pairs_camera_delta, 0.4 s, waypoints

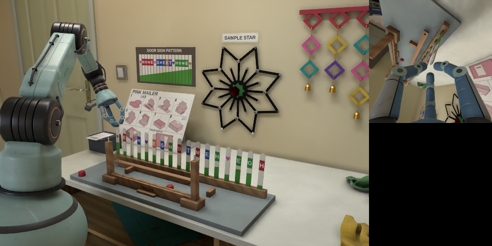R -288 -1 1429, 44 89 -9, 57 -20 80, 17, tips 0 -17 147, 14 8 147, -14 8 147. Base. Camera 522, -2 -97 -24

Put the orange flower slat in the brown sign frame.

position x=-2 y=+26 z=+7 rotation rx=-0.2 ry=+0.7 rz=-0.7 grip=+1 thumb thumb_x=+0 thumb_y=+0 thumb_z=+0 index index_x=+1 index_y=+0 index_z=+0 middle middle_x=-1 middle_y=+0 middle_z=+0 | base forward=+0 left=+0 turn_left=+0.0
